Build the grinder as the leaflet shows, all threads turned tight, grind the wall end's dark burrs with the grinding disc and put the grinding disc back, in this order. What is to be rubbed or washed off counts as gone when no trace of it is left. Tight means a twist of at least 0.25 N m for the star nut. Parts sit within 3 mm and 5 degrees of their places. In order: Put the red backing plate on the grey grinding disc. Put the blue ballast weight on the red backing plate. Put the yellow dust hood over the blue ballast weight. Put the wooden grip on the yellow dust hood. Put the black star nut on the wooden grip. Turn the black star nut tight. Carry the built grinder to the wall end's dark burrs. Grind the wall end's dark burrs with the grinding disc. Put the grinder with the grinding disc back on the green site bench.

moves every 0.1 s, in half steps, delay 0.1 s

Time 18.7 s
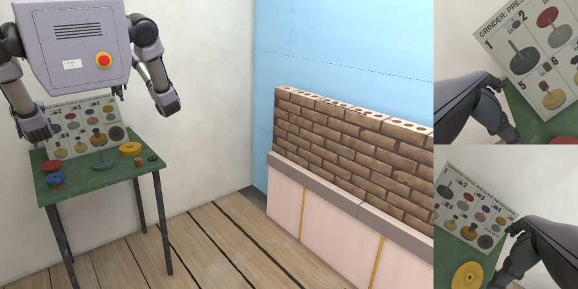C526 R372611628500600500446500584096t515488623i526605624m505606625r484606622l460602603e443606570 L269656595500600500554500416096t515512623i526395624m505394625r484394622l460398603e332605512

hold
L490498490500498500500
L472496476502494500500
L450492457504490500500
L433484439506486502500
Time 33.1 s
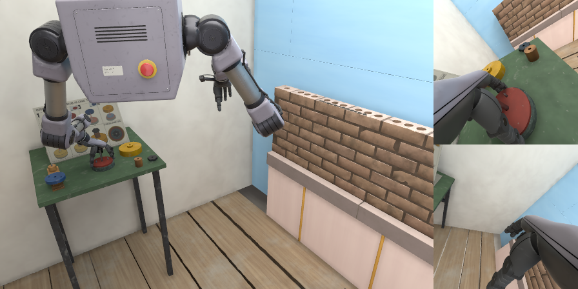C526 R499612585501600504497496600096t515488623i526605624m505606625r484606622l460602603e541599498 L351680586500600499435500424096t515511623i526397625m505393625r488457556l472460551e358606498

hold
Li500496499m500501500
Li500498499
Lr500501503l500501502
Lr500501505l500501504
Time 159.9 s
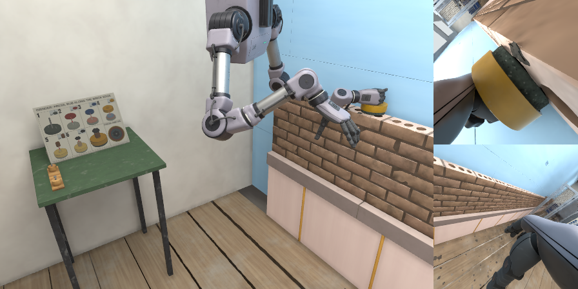C526 R595612484503600497588496453096t515488623i526605624m505606625r484606622l460602603e498599490 L704625627580501561439498580000t516450620i521445624m505455623r489456619l467427609e580609651

L486514492l500503501
hold
hold
L482514504506494498500l500503500
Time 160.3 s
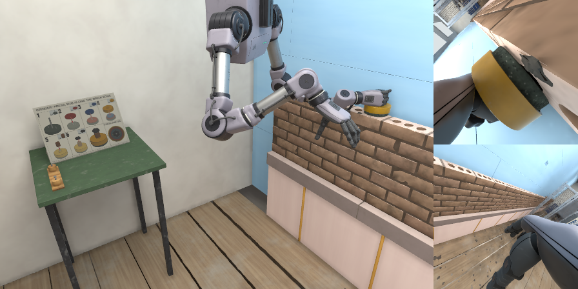C526 R595612484503600497588496453096t515488623i526605624m505606625r484606622l460602603e498599490 L704625626579501561439497579000t516450620i521445624m505455623r489456619l466425609e580609650

L476514520514494502500l500503500
L462514544512494500500l500503500
L447514561l500503500
L445514559
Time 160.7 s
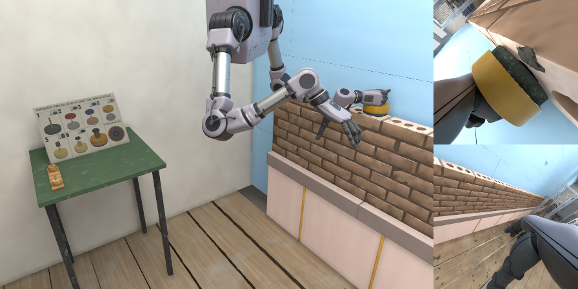C526 R596611483503600497588496453096t515488623i526605624m505606625r484606622l460602603e498599490 L702625629578501563437492577000t516449619i521444625m505455623r489456619l466427609e578609652

L458514540l500503500
L486514492500504490500l500503500
L502514462494504488500
L490514486502504496500
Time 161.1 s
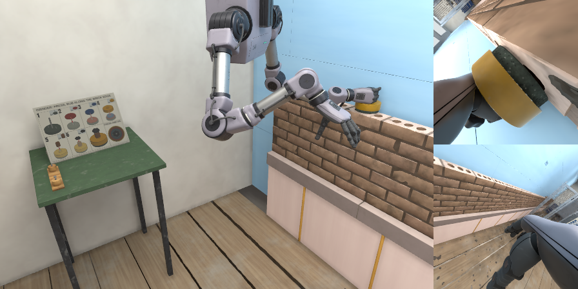C526 R595612484503600497588496453096t515488623i526605624m505606625r484606622l460602603e498599490 L697625637577500564436495577000t516450619i521445624m505455623r489456619l467428609e574608659

L474514518512500502500
L482514500506498496500
L498516472496498490500
L488514490502502494500
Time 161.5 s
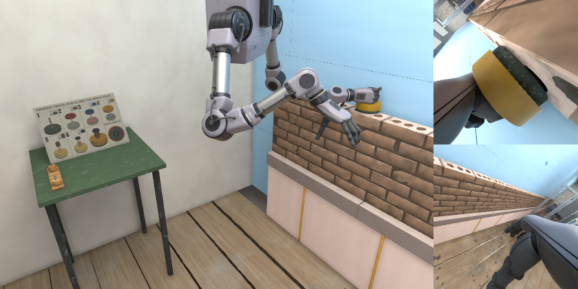C526 R595612484503600497588496453096t515488623i526605624m505606625r484606622l460602603e498599490 L698625636577501563437495577000t516449619i521444625m505456623r489456619l467429609e574608659

L472512516512500500500
L482514498506498496500
L502516462494500490500
L517514434494502490500
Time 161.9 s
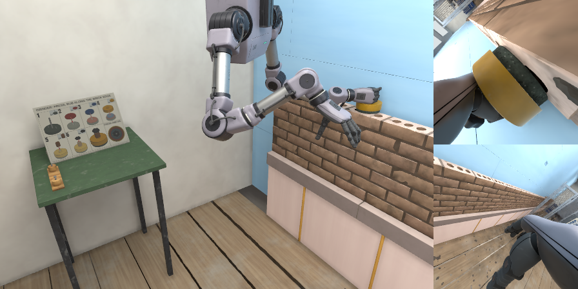C526 R595612485503600497588496453096t515488623i526605624m505606625r484606622l460602603e498599490 L698625636578501563437496577000t516449619i521444624m505456623r489456619l467428609e575608657

L521514424498500492500
L511514444
hold
Ll500503501
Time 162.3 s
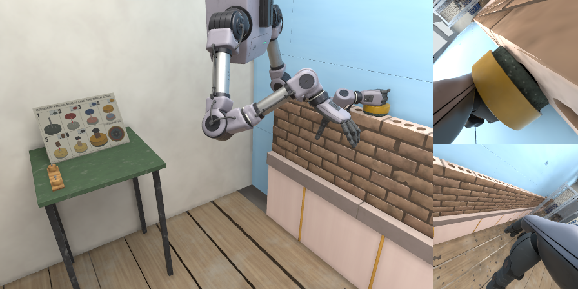C526 R595612484503600497588496453096t515488623i526605624m505606625r484606622l460602603e498599490 L704625626580501561440498580000t516450619i521445624m505456623r489456619l466427609e580609651

hold
L484514494
L480514504506494498500l500503500
L474514520514494502500l500503500
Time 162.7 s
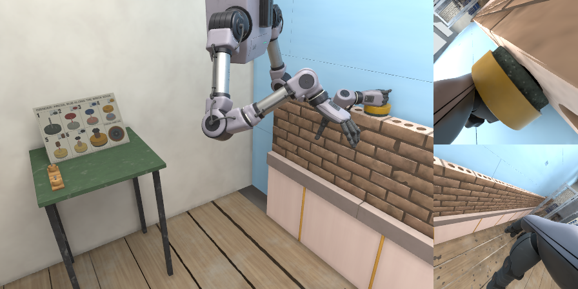C526 R595612484503600497588496453096t515488623i526605624m505606625r484606622l460602603e498599490 L704625626580501561439497579000t516450619i521445624m505456623r489456619l466425609e580609650

L460514544514494500500l500503500
L445514561508498498500l500503500
L443516559
L453514545l500503500
